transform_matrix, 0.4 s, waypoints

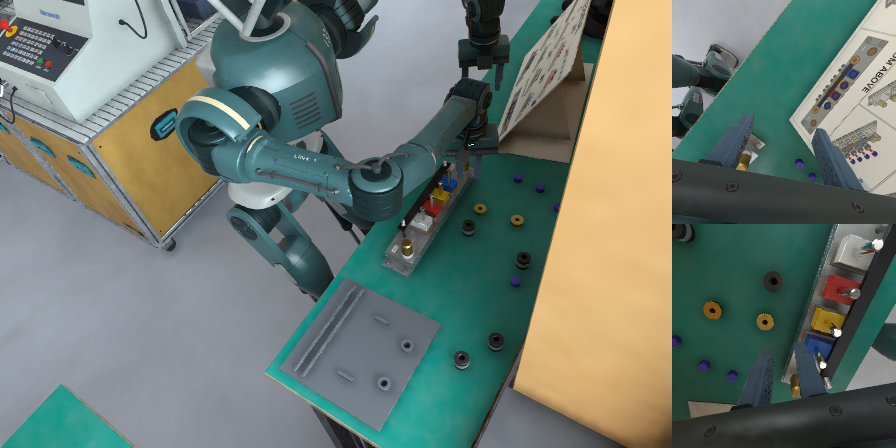R 409 90 127, 0 0 -100, -91 -41 0, 23. L 349 339 167, 0 0 -100, 90 43 0, 64. Base. Camera 670 -676 961, -43 48 -76, 86 49 -17
right matrix: 0.413 -0.911 -0.003 0.409 -0.911 -0.413 0.003 0.090 -0.004 0.001 -1.000 0.127; gripper: 0.023
left matrix: -0.426 0.905 0.002 0.349 0.905 0.426 0.000 0.339 -0.001 0.002 -1.000 0.167; gripper: 0.064
base: 0.000 0.000 0.000

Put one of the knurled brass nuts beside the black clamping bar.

right matrix: 0.799 -0.601 0.003 0.440 -0.601 -0.799 0.001 0.093 0.002 -0.003 -1.000 0.049; gripper: 0.045
left matrix: -0.422 0.906 -0.003 0.349 0.906 0.422 0.000 0.338 0.001 -0.003 -1.000 0.166
